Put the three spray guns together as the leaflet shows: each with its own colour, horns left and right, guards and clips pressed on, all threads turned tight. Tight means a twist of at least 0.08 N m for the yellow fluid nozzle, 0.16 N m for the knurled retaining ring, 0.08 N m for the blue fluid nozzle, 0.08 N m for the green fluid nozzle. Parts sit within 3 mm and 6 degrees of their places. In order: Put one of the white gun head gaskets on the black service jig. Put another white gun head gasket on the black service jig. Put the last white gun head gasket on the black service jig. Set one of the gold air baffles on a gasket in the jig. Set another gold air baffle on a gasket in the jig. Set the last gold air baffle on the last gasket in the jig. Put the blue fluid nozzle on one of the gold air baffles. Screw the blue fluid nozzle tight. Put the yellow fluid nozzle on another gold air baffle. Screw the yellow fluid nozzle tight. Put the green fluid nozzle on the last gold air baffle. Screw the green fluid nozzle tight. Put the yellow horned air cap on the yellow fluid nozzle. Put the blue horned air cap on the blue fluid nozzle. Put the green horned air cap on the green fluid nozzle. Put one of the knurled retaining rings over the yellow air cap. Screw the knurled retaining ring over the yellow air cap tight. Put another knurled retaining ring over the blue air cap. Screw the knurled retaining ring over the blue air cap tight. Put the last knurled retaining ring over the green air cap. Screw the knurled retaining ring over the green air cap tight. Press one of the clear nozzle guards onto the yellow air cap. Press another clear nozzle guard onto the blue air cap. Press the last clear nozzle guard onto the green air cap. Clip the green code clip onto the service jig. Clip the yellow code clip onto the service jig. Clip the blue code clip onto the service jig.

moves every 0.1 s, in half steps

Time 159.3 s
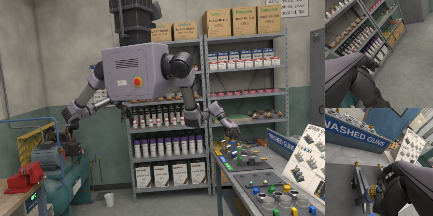C508 R602615660499600502573502432007t514531608i522561610m505544563r488542556l472540551e538569607 L430579708500600500457500410096t515512623i526395624m505394625r484394622l460398603e362554632

R498500501498548501500
R498500501500548500500
R498500504501548502500
R498500504501544502500
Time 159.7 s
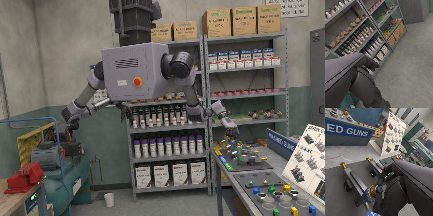C508 R602615660499600502543502410007t514531608i522561610m505544563r488542556l472540551e543562615 L430579708500600500457500410096t515512623i526395624m505394625r484394622l460398603e362554632

R498500501500528500500
hold
hold
R498500501501498502500t503510496i499488494m500501500l500501500
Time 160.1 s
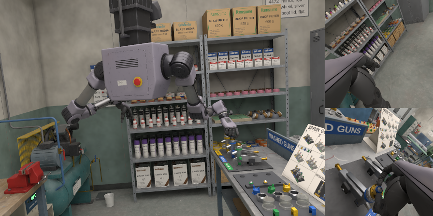C508 R602615660499600502536502407007t514531608i522561610m505544563r488542556l472540551e545560617 L430579708500600500457500410096t515512623i526395624m505394625r484394622l460398603e362554632

Rt501504499i500496498m500501500
R500500503500496500500t500499500i500501500m500499500l500499500
R500500503500488500500m500499500l500499500
R500500500500458500500t500499500i500501500
